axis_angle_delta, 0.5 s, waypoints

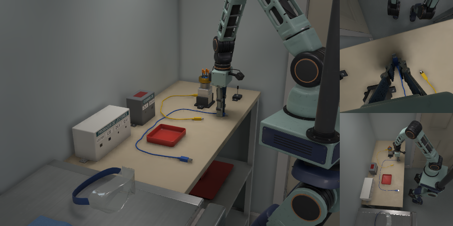R 437 -97 21, 0 0 -100, -33 94 0, 14. Base. Camera -446 1107 652, 64 -66 -40, -72 -69 -2

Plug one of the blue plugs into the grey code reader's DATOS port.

position: 0.5 1.0 3.9; rotation: -0.06 -0.41 0.91 9.1; gripper: 0.0
